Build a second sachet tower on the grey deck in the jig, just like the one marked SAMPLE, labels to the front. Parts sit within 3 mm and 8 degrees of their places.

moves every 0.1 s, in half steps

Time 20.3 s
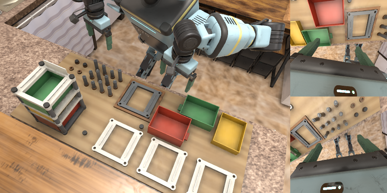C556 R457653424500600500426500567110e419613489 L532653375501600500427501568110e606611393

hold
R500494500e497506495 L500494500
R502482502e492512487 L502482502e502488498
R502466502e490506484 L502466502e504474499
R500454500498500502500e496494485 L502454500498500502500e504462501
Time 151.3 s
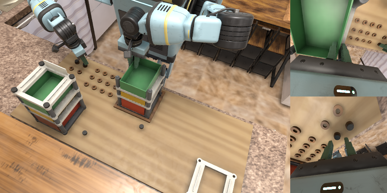C556 R430698437517598513441500581036e371633489 L493662401500600501409499542015e564591374

L500462500
L507440497500496500500
L518430489500488500500e534470516
L538440476500482500500e556474515
L561464461500478500500
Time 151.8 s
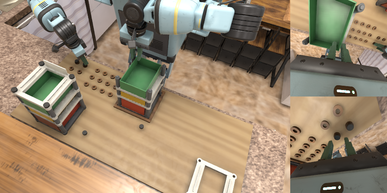C556 R429698437517598513441500581036e371634489 L497648398499600501406499535015e571585377

L579492450500474500519
L591512442500470500500
L591524440500466498500e600534508
L591532440500464498500e595536516
L587534439500464500500e588542521
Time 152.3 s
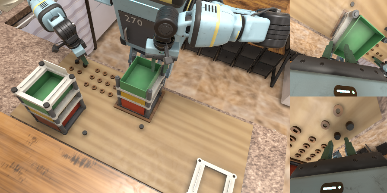C556 R430698437517598513441500581036e371634489 L520651383499600501400499507034e597593379

L585536437500462498500
L584538433498460498500
L578540430498460498500
L573538425500460500500
L568538420500458500500e538532518
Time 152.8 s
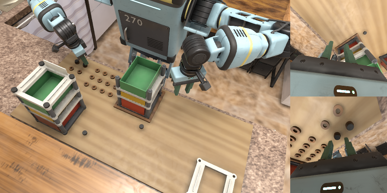C556 R430698437517598513441500581036e371634489 L542661365499600501404499470034e616607385

L565538415498458498500e528522515
L559536412498458498500
L555536410498460500500
L552536407498460500500
L546538406498462500500
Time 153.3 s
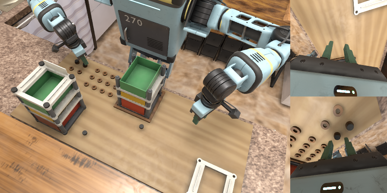C556 R430697437517598512441500581036e371634489 L558671341499600501423500436034e620613386

L542540406498464500500
L540546405498464500500e468504474
L537554409498466500500
L532562418498470500500
L525574431498474500500
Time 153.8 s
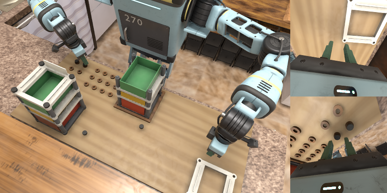C556 R430698437517598513441500581036e371633489 L569685317500600501448501415034e612616379

L516568450498478500500
L507556473498484502500
L498536488498492502500
L498516498
hold
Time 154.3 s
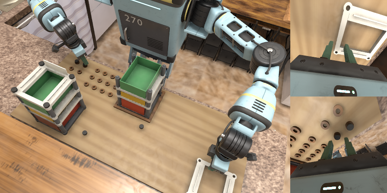C556 R430698437517598513441500581036e371633489 L572698310499600500459500409034e606621376

L498500500
hold
L498508500
L498522500
L498530500
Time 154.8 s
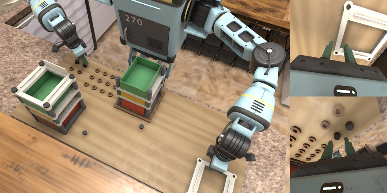C556 R430698437517598513441500581036e371633489 L572700310499600500459500409034e606622375

L500532500
L500526500
L500518500
L500510500
hold
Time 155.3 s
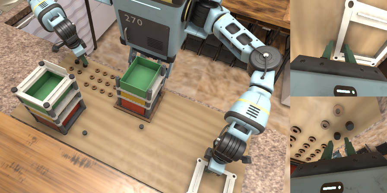C556 R430698437517598513441500581036e371633489 L572706310499600500459500409034e605625375

hold
L500500500500500500466
hold
hold
hold
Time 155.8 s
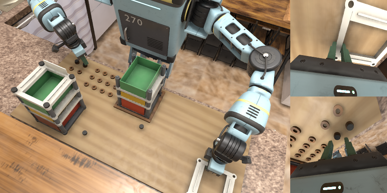C556 R430698437517598513441500581036e371633489 L572706310499600500459500409015e605625375

L500496500
L497478506e504482503
L490454513
L477434531
L466424549
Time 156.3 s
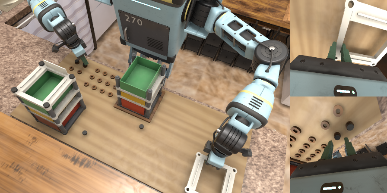C556 R430698437517598513441500581036e371633489 L568695315499600500459500409015e608620376

L458420558
L453424563
L453428565
L450428567
L450430567e504466511
